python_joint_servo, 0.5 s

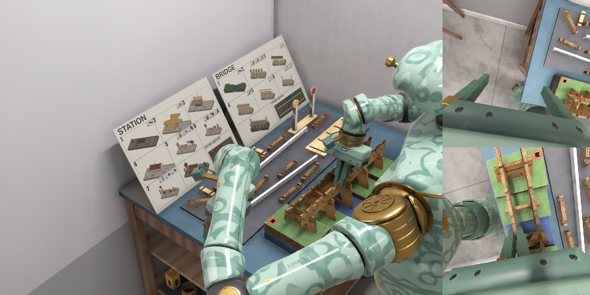R joints 65 34 -62 136 115 -124 46, 343 -76 133, 2 25 -97, 100 -4 1, 5. L joints 73 67 -50 130 125 -126 101, 426 300 204, 21 0 -98, -1 -100 0, 110. Torso joints 271. Base. Camera -144 908 1037, 55 -59 -59, -75 -66 -5
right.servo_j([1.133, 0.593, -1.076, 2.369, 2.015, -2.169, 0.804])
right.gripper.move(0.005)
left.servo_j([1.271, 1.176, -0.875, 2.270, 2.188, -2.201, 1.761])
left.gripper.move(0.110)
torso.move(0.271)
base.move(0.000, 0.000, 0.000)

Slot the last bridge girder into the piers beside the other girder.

right.servo_j([1.073, 0.589, -1.056, 2.365, 1.968, -2.177, 0.778])
right.gripper.move(0.000)
left.servo_j([1.270, 1.175, -0.875, 2.268, 2.187, -2.201, 1.759])
